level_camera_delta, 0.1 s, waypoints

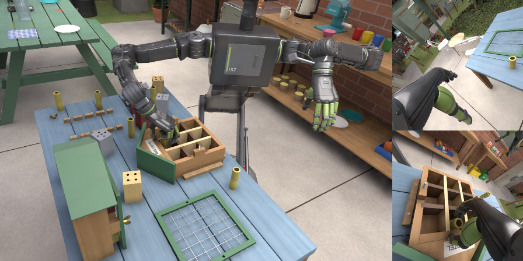R -68 680 844, -3 100 0, 100 3 -1, 47, tips 15 13 123, 23 75 125, 6 76 125, -10 40 66, -21 39 60. L 425 504 792, 0 100 0, -3 0 100, 96, tips 15 12 123, 21 -106 124, 4 -106 125, -13 -107 122, -28 -104 102. Base. Camera 771, 5 60 80, 100 -8 0

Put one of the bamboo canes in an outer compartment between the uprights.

R496481501500499500501t501500502i500500500m500500500r499500500l500500499 L499500500 B500500500
